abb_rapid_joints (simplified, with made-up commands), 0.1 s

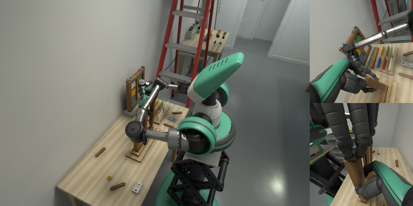R joints 61 34 -54 76 115 -102 -33, 406 -109 216, -68 1 -73, 0 100 1, 25, tips 15 26 125, 23 66 125, 6 66 126, -10 43 56, -22 42 51. L joints 83 15 -67 112 57 -89 49, 400 -111 333, 1 0 -100, -78 63 -1, 9, tips 15 -35 124, 24 -59 125, 6 -59 125, -10 -40 66, -21 -39 59. Torso joints 287. Base. Camera -33 886 1158, 30 -72 -62, -90 -43 5
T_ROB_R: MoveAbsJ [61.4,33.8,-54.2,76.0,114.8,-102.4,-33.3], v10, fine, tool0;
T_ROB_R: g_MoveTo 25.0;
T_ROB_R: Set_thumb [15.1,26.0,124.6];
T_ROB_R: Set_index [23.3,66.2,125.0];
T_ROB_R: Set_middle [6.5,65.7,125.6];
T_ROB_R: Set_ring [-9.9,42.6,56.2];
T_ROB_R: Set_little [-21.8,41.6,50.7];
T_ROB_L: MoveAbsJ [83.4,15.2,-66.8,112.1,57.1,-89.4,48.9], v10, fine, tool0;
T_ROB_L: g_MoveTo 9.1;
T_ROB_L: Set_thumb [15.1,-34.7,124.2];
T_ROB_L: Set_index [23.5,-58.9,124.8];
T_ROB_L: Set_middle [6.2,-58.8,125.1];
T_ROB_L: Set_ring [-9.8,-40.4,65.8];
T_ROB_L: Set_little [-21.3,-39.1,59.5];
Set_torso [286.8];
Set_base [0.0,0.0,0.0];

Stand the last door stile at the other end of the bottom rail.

T_ROB_R: MoveAbsJ [61.4,33.8,-54.2,75.8,114.7,-102.4,-33.4], v20, fine, tool0;
T_ROB_R: g_MoveTo 25.6;
T_ROB_R: Set_thumb [15.0,24.8,124.6];
T_ROB_R: Set_index [23.3,67.1,125.0];
T_ROB_R: Set_middle [6.6,66.5,125.5];
T_ROB_R: Set_ring [-10.0,42.8,56.0];
T_ROB_R: Set_little [-21.5,41.7,50.6];
T_ROB_L: MoveAbsJ [82.3,15.5,-67.7,112.3,55.9,-88.4,48.9], v60, fine, tool0;
T_ROB_L: g_MoveTo 9.5;
T_ROB_L: Set_thumb [14.9,-34.4,124.8];
T_ROB_L: Set_middle [6.2,-59.1,125.8];
T_ROB_L: Set_ring [-9.7,-39.6,65.6];
T_ROB_L: Set_little [-20.7,-38.8,59.0];
Set_base [0.1,0.0,0.0];
